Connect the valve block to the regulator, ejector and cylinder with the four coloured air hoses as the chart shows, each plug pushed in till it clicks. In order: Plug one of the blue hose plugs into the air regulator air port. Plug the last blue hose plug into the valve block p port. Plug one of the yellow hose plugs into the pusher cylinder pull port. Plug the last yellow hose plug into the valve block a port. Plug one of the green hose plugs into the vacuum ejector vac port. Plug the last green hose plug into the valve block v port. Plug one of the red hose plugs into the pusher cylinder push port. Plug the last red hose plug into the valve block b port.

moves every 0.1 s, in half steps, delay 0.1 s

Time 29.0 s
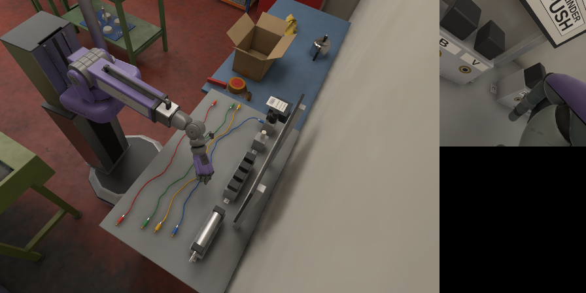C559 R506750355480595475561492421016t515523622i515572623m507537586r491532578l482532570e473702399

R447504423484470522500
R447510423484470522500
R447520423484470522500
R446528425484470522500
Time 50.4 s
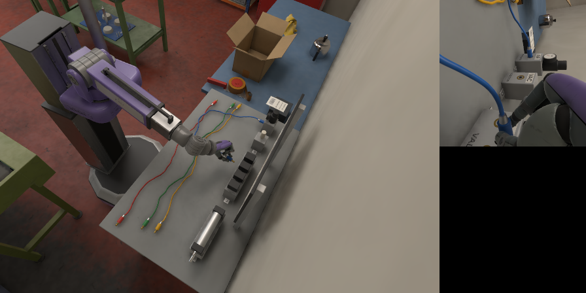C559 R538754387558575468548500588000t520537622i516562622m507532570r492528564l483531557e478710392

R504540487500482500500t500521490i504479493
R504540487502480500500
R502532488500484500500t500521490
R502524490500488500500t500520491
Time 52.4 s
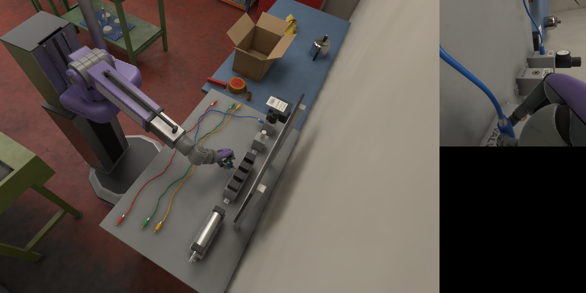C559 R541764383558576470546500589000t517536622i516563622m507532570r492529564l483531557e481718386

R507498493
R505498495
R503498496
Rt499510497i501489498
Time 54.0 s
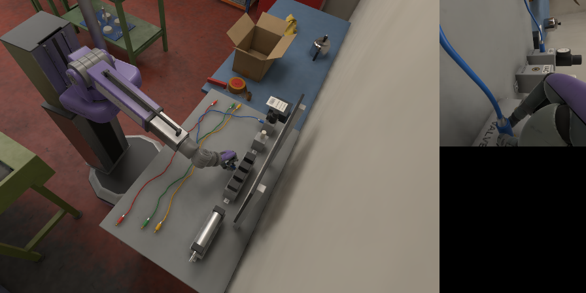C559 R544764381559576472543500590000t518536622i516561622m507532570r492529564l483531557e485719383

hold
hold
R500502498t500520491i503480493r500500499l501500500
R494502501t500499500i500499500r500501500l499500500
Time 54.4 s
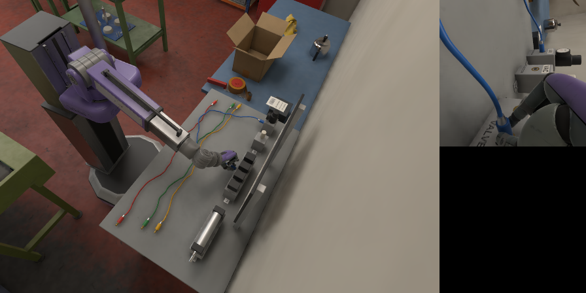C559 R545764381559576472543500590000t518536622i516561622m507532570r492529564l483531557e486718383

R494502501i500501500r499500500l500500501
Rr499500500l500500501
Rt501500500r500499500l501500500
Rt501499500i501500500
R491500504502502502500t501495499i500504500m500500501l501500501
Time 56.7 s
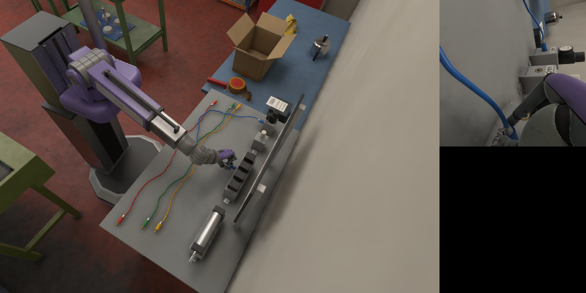C559 R541765383553579470549500587000t515535623i516563622m506536587r491532578l482532570e483718386

Rt502514493i502489497m501499497r500499496l501500498
Rt503522489i504478493m501498496l501499496
R502498498500494500500t503523489i504476492m501498496r500499496l502499496
R508498491500482500500i503477492m500498496r500499496l502499496
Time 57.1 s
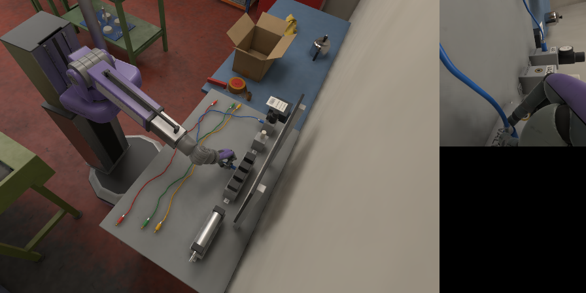C559 R541765383553579470548500587000t516539620i517561622m506535584r491531576l482532568e483718386

R511498486500474500500t501521489i503476491m500498496r500499496l502500496
R513500482500470500500m500498496r500499496l501499496
R515500482500474500500t499525488i500473488m500499496r500499496l501499496
R517502483500480500500m500499496r500499496l500499496
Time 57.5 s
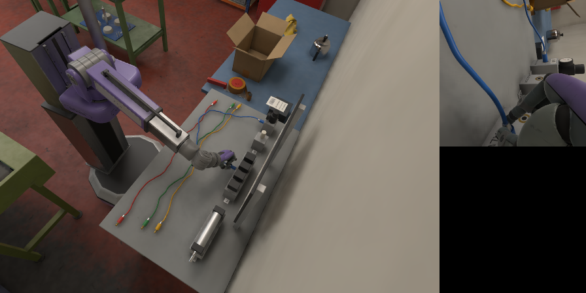C559 R542765382558579480532500595000t521542619i520561622m507532579r491530572l484530562e488718378

R518502481500486498500i502471488m500499496r500499496
R513502482500488498500m500499496r500499496
R515502482m500500496r500500496l500501499
R515502484500498500500r500500496
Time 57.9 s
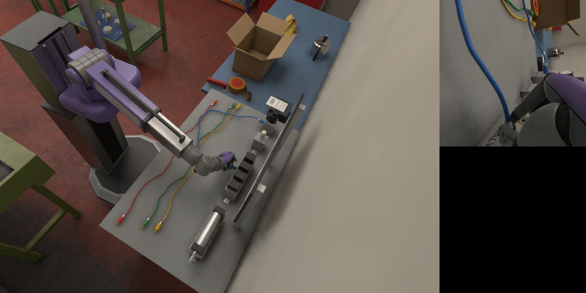C559 R542765381560579487521500598000t522546618i517564623m507531575r492529568l484530558e491718374

hold
Rm500500497r500500496l500501500
hold
R512502488498506498500
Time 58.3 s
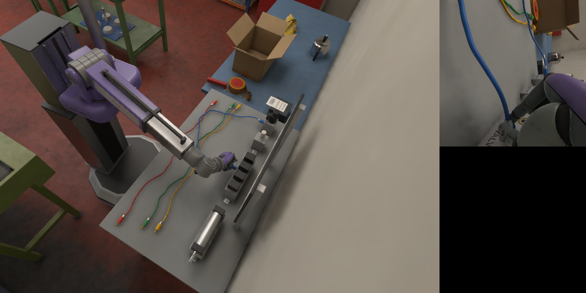C559 R542765380559580488520499598000t523546618i517565623m507532571r492529565l483531557e491718373

R505502495498518498500
R495504503498530498500
R491502506500532500500
R489502506500526500500
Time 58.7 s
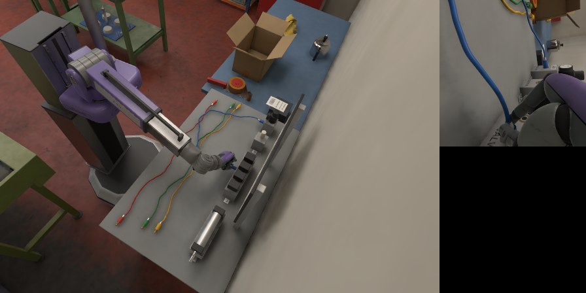C559 R542765381558579480532500595000t520545619i516564623m507532570r492529564l483531556e488718377

R491500504
hold
R494498501500502500500
hold
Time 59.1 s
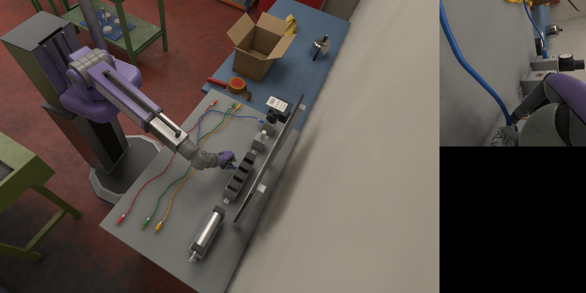C559 R541765381556579476540500592000t517545619i516563622m507532570r492529564l483531556e485718381

hold
R496498501t502518490i505472490m500501501r500500499
Rt500503497i502486496m500500503r500500503l501499505
R496498499t498485502i500503500m500502510r500501509l500500508
R496498499t498480503i499509501m500504515l500500508
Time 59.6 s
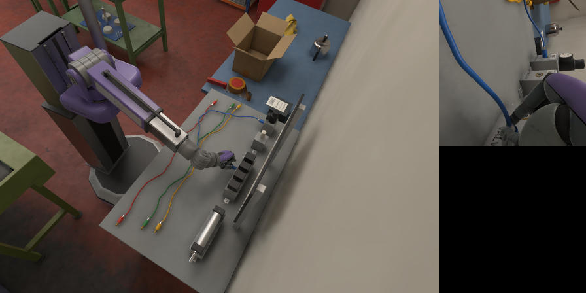C559 R541765382556579475541500591000t516541620i516563622m507532574r492529568l483531560e485718382

Rt498479503i499511501l499501506
R498496500t499488501i499509500r500501503
R498492502t500496500i500503500r500501503l500501502
R491482504i500499500m499500502l500501502
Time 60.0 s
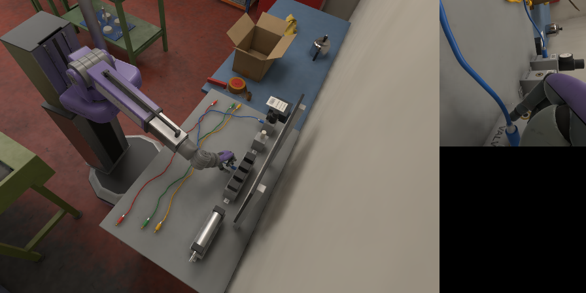C559 R541765381556579475541500591018t514522622i515574623m507536586r492530575l482532566e484718382

R473456513r499501503l500501505
R452432520500502500500
R431430510498514502500l500500502
R420444492498526502500l500500502
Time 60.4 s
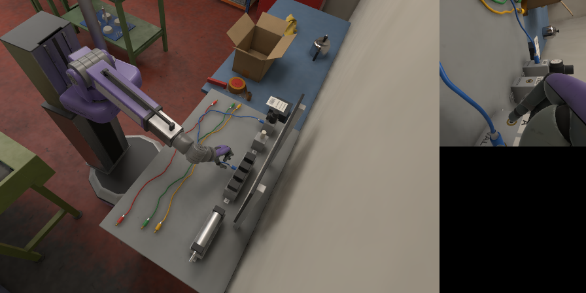C559 R534756384555579474542500591016t515523622i515572623m506536587r491531578l482532570e479711384

R426466472497532504500l500500501
R438482459497536504500
R450494448497538504500
R457498446497538504500
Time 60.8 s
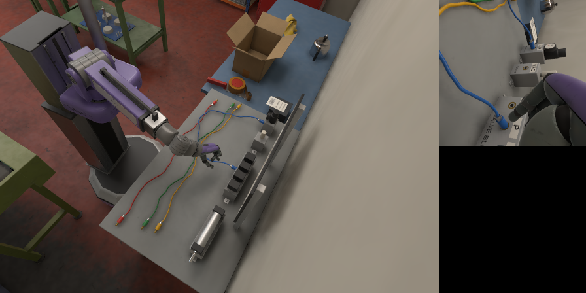C559 R519749376544580460564503576016t515523622i515572623m506536587r491531578l482532570e462703389

R460500442497538504500
R462500438497538504500
R465500437497538506500
R465502437497538506500
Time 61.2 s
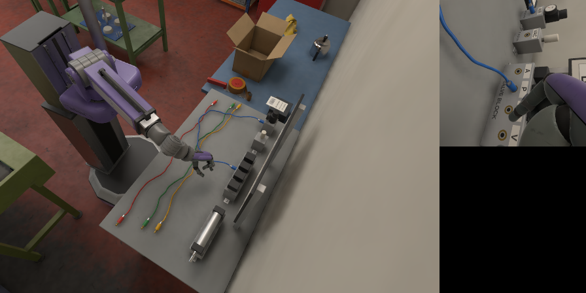C559 R511749365532580450580505559016t515523622i515572623m506536587r491531578l482532570e457703389

R465502437497538504500
R463500436495538503500
R460500438495538505500
R460500442497538506500
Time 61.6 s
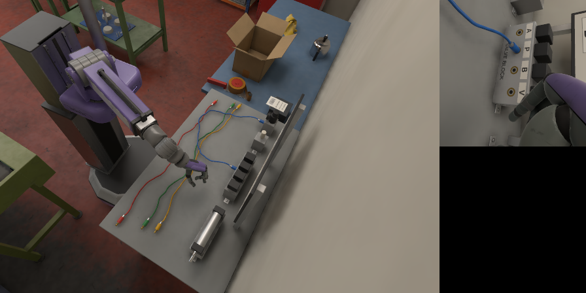C559 R503750352515580442593508536016t515523622i515572623m506536587r491531578l482532570e454702386

R455500445497538504500
R453500447495538503500
R450502448495538505500
R450504452497538506500
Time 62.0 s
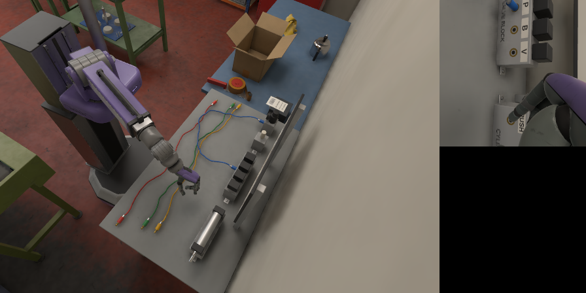C559 R492750339495579439599512507016t515523622i515572623m506536587r491531578l482532570e451702383

R445508456497538506500
R443514457497538506500
R440522459497538506500
R440530461497538506500
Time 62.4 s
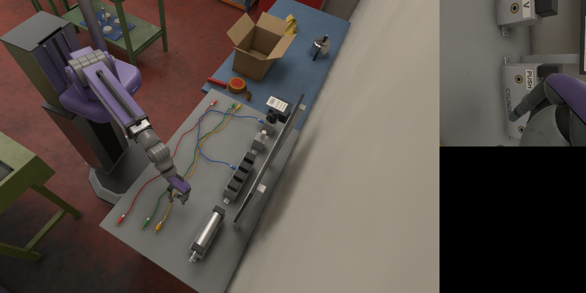C559 R482752332479578442598514484016t515523622i515572623m506536587r491531578l482532570e449703382

R440538461495538505500
R442544463497538506500
R455538468497530504500
R468530472497522504500
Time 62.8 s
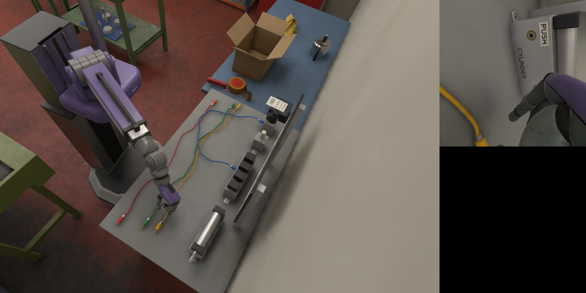C559 R469760324462577448590517459016t515523622i515572623m506536587r491531578l482532570e447709379

R483516483498512502500
R495506495500506502500
hold
R500500500
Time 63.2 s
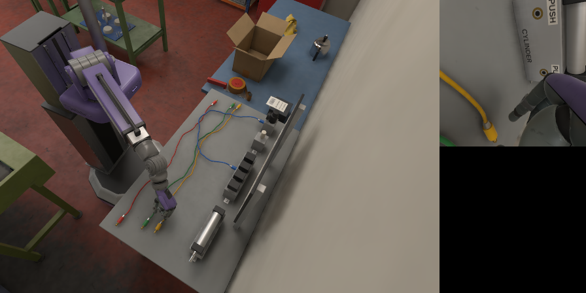C559 R466763321457576450586517452016t515523622i515572623m506536587r491531578l482532570e447713376

hold
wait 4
R498508489497498495500t500503500i500498500
R494518479494496489500
R489530470493496484500i500498500
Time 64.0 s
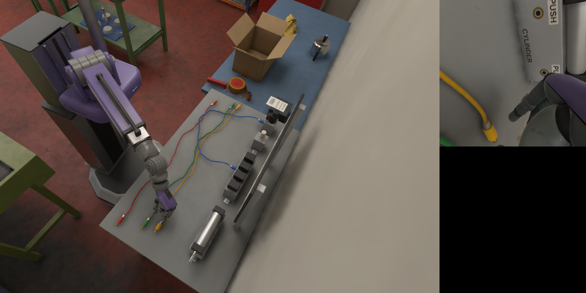C559 R466764320459576449587515453015t515524622i515571623m506536587r491531578l482532570e445715375

R488536467493494484500
R489538472494496487500
R493534481496498491500
R496526489
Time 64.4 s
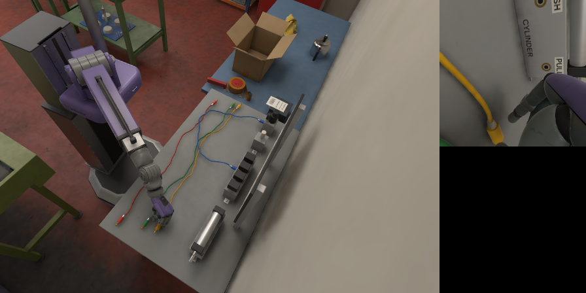C559 R464771314467577445589505455012t515525622i515570623m506536587r491531578l482532570e441721372

R497520495
hold
R500502500
hold
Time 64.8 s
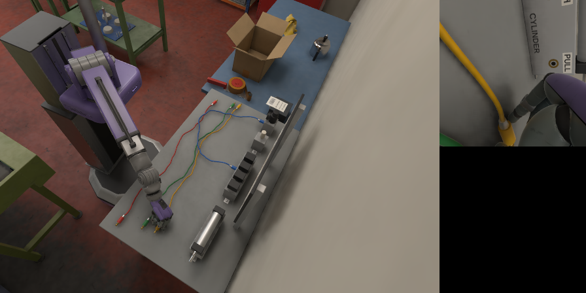C559 R464775313469577444589503455012t515525622i515570623m506536587r491531578l482532570e440725371

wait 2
Rt500503500i500494499
Rt500505500i501493499
hold
Rt500505500i500499500
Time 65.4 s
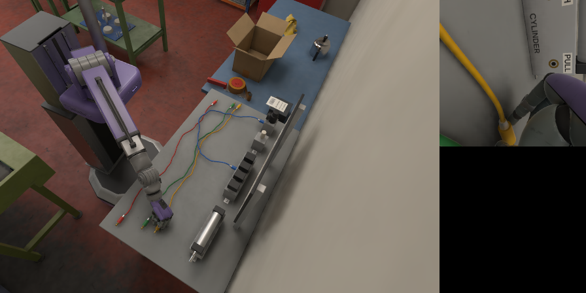C559 R464775313469577444589503455005t515529622i516564622m506536587r491531578l482532570e440725370

Rt500505500i500501501
Rt500505500
Rt500505500i500499500
Rt500505500i500496500
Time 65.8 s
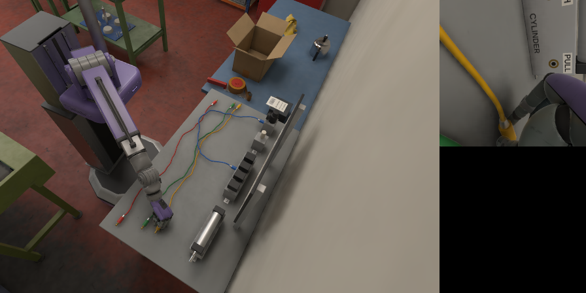C559 R464775313469577444589503455001t515534622i516565623m506536587r491531578l482532570e440725370

Rt500499500i500495499
Rt501509496i501491498m500500498r500500498l501500500
Rt502518492i503483496m501498496r501499496l501499497
Rt504527487i504477492m501498496l502499496
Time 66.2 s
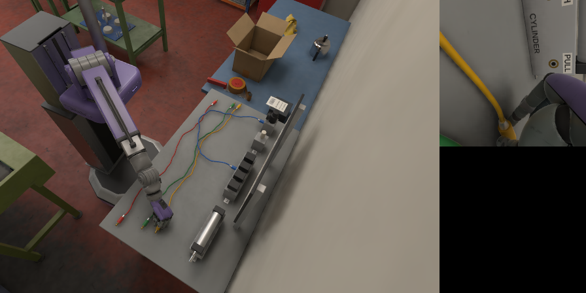C559 R464775313469577444589503455000t515535622i516562622m506536586r491531577l482532569e440725370

R500484500500494500500t503525488i504476492m501498496r500499496
R504458499500484500500t503525488i504475491m500498496r500499496l502500496
R509448497500476500500m500498496r500499496l501499496
R511458496500468500500m500499496r500499496
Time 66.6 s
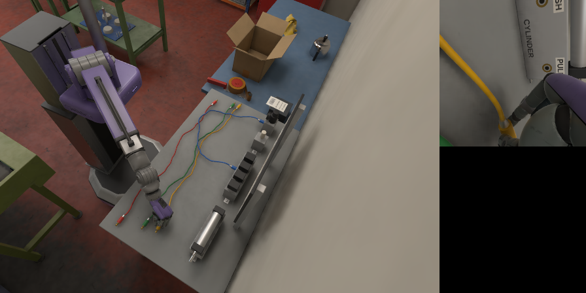C559 R465770312473577442592503461000t515536621i516562622m507533581r492530574l483531565e439722370

R513472494500464498500m500499496r500499496l501499496
R514478492500462498500m500499496r500499496
R514480492500462498500m500499496r500499496l501500497
R516482493500462498500m500499496r500499496
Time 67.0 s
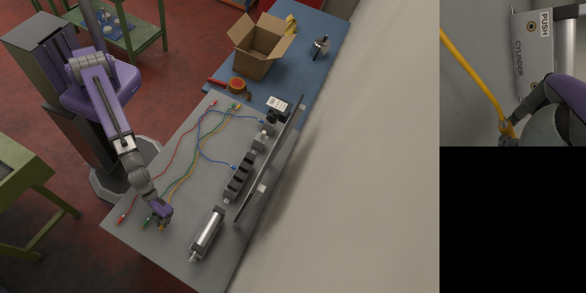C559 R468764311488577437599503485000t515536621i516562622m507532577r492529569l484530560e435717366

R515482495500464498500
R516482493500464498500m500500497r500500496l500501499
R514484492500462498500
R516486493502462498500
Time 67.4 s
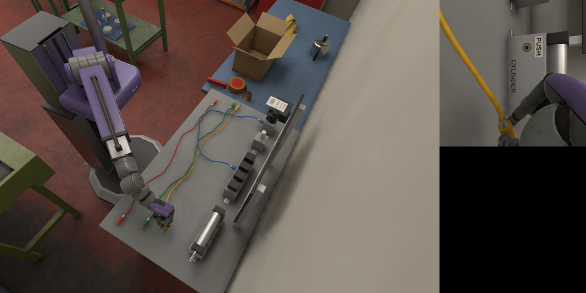C559 R473760309508577436599502514000t515536621i516562622m507532573r492528566l484530557e431714357

R516488491502462500500m500501498r500500497l500501500
R516488491500462500500
R516488491500462498500
R516490491500462498500
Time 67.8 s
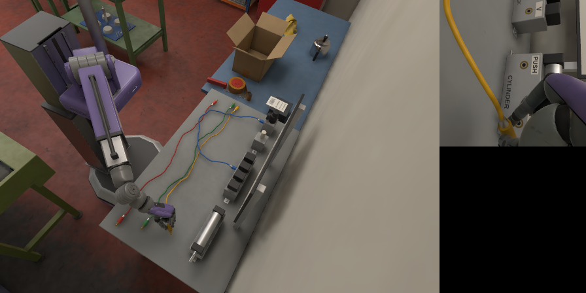C559 R476758308522577440593502537000t515536621i516562622m507533571r492528564l483531557e431712349

R516490491502462498500
R516490491502464498500
R516488491500464500500
R518490489500464500500
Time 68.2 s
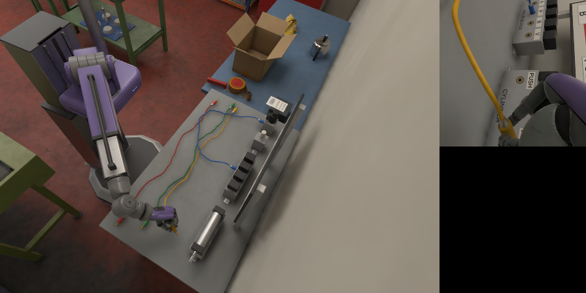C559 R480756306538577448580501560000t515536621i516562622m507533571r492528564l483531557e431711338

R520490489502462500500
R523490488502462498500
R523490486500466498500
R525494484500472500500
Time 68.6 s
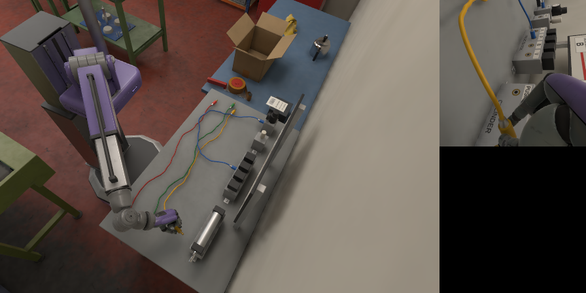C559 R485754304551577460561500579000t515537621i516562622m507533571r492528564l483531557e435710326

R523496486500478500500
R518498489500484500500
R511498494500490500500
R507498497
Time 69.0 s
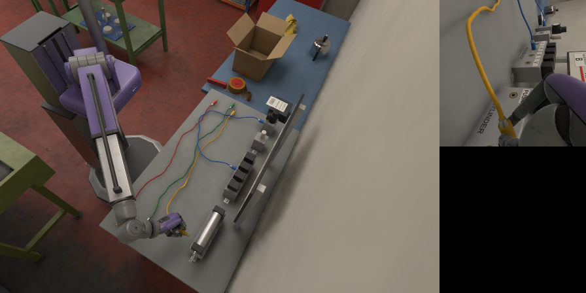C559 R489754302556576468550501587000t515537621i516562622m507533571r492528564l483531557e440710316

hold
hold
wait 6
Rt504524489m500500499r499501499
hold
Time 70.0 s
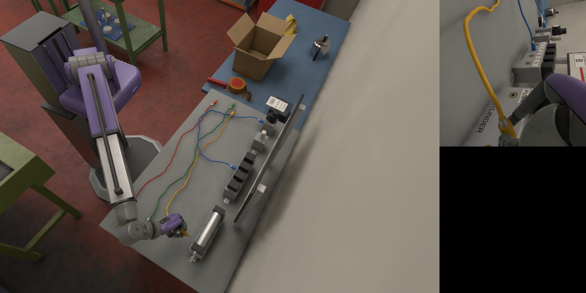C559 R490754302556577468549501587000t515537621i516562622m507533571r492528564l483531557e442710315

hold
hold
hold
R501514496502498500500
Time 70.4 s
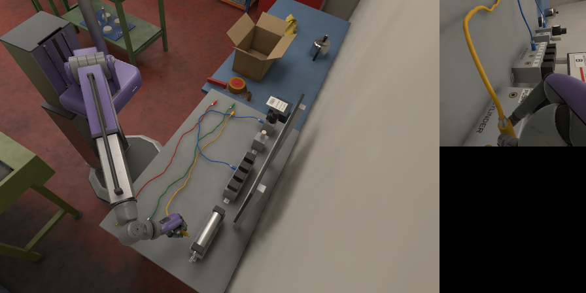C559 R490754302556577468549501587000t516536621i516562622m507533570r492529564l483531557e442710315

R504530491502498502500
R504540487503498505500
R504540489
R503532492502500502500
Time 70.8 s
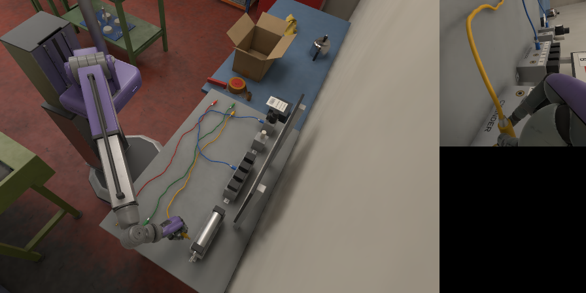C559 R491759300555578470548500588000t516536621i516562622m507533570r492529564l483531557e443714312

R503522494500500502500
R505510495
R509504494
R511498494
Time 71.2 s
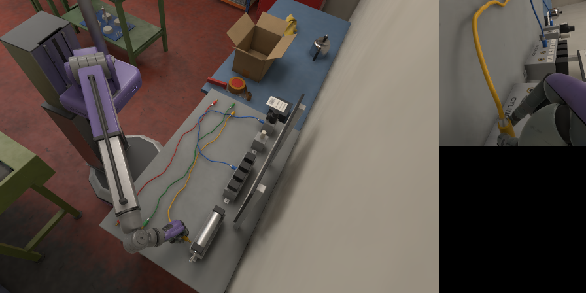C559 R492764298554579471548500588000t517536621i516562622m507533570r492529564l483531557e444718310

R511498496t501524489i504475491
R509498496
R507498495
hold
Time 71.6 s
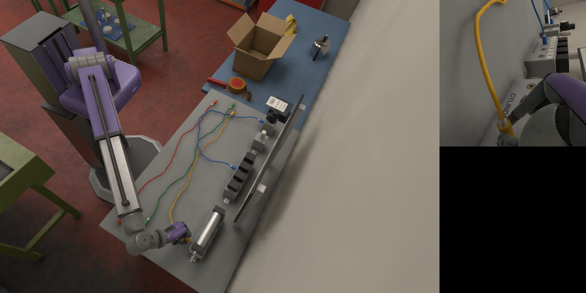C559 R494764296554579471548500588000t516537621i519562623m507533570r492529564l483531557e447718308

R502498500
hold
hold
R502498502t504527487i501470488
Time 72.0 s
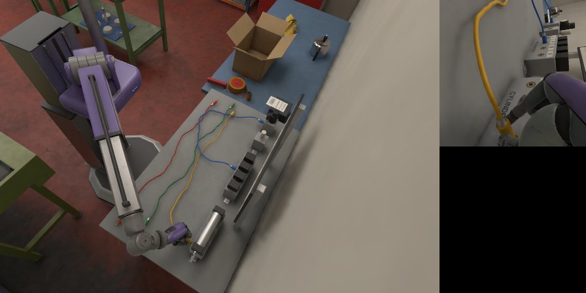C559 R494764296554579470548500588000t515537621i520562623m507533570r492529564l483531557e447718308

R503498505t505528486i502469487
R506498501500498500500t505529486
R509498497500496500500
R514498490500494500500
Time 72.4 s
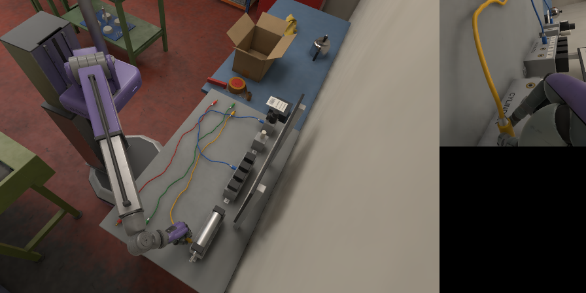C559 R495764297554579471547500588000t517537622i516562622m507533570r492529564l483531557e448718308

R519500487500494500500t502528485
R514500488
R510500492
Rt498527486
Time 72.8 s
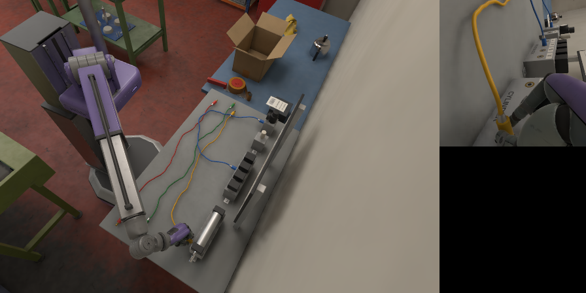C559 R497764296555579473544500590000t520538621i516562622m507533570r492529564l483531557e450718305

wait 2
R500502498t498514494i503483495r500500499
R493500503t501500500i500501500r500500499
R493500503t500499500r499500500
Rr499500500
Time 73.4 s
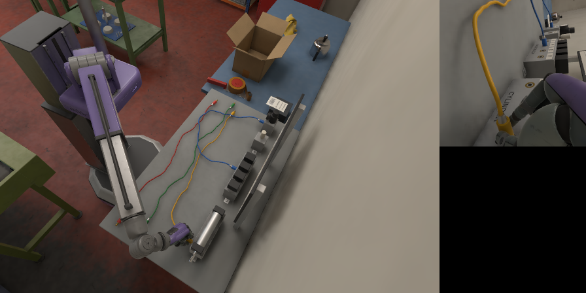C559 R496764296555579473544500590000t519537622i516563622m507533570r492529564l483531557e449718306

Rt501500499i499500500r499500500
R497498504r500500499
R493500507500504500500t501495499i500504500m500500501r501500500l500500501
R486502510500506500500t498491500i500505500m500502505r500500503l499501504
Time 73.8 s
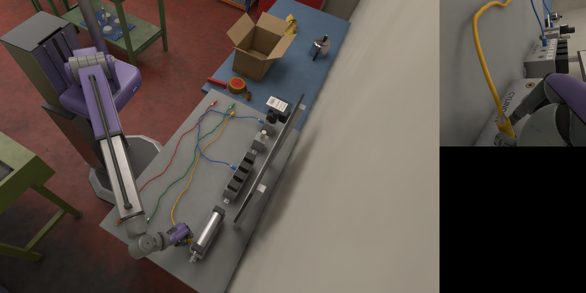C559 R496764296555579473544500590000t520535621i515565623m507533570r492529565l483531557e448718307

R484502511500508498500t496492500m500501510r500502509l500500506
R484502509500506498500t496496501i500501500m500500510l500500510
R491502506500504500500t497499501i500499500m499502509r500501506l500500506
R495500503i500498500r499501505l500501506
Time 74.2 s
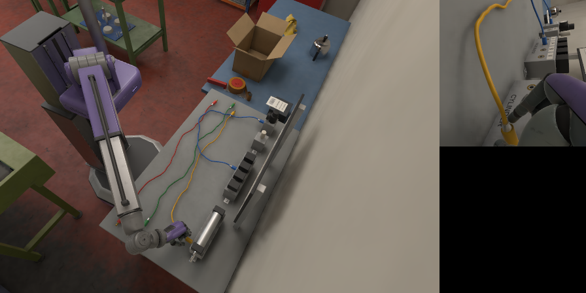C559 R493765298554579470549499587009t517527622i515569623m507533580r492530573l482531565e445719310

Rm500503505l500501502
Rt499500500r500501503l500501502
Rm500501503l500500502
Rr500500501l500500502
Rl500500503
R500496502l500500502
